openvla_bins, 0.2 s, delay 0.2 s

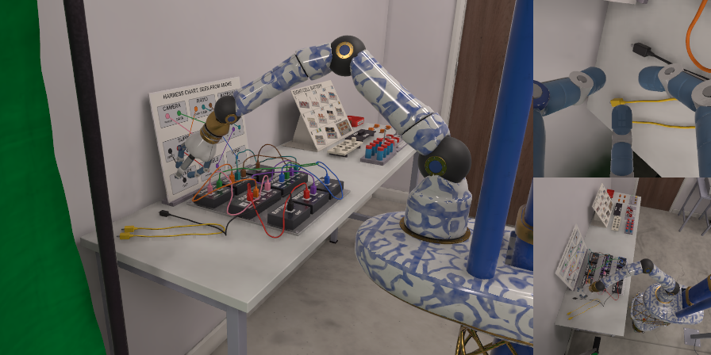R -242 -19 1277, -57 62 54, 52 78 -36, 31, tips 0 -23 147, 21 11 146, -20 11 146. Base. Camera 1375, 0 -94 -34

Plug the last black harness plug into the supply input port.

123 151 136 144 116 125 55 128 128 128 128 128 128 128 128 128 128 128 128
